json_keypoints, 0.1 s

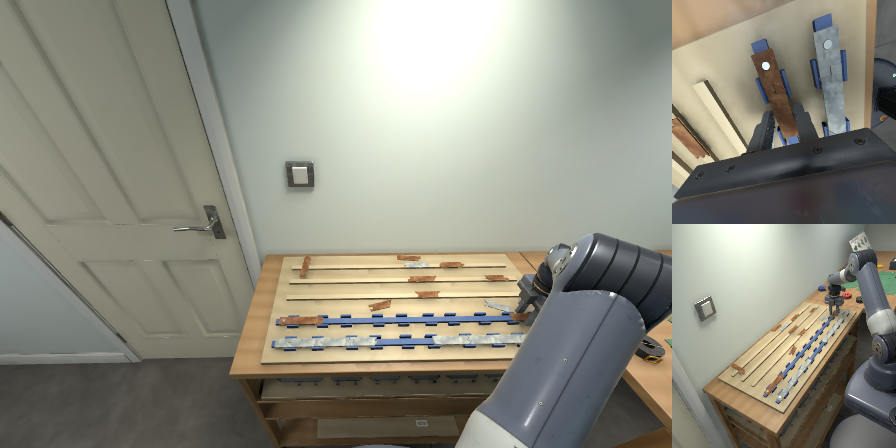R 502 -345 33, 0 0 -100, -99 -11 0, 31. Base. Camera 28 161 674, 80 8 -59, 10 -99 0
{"arm": {"points": [502.6, -344.7, 152.6, 527.6, -342.0, 32.6, 477.3, -347.7, 32.7]}, "base": [0.0, 0.0, 0.000]}

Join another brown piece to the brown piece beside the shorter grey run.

{"arm": {"points": [502.5, -344.7, 154.6, 531.1, -341.7, 34.6, 473.8, -348.2, 34.7]}}
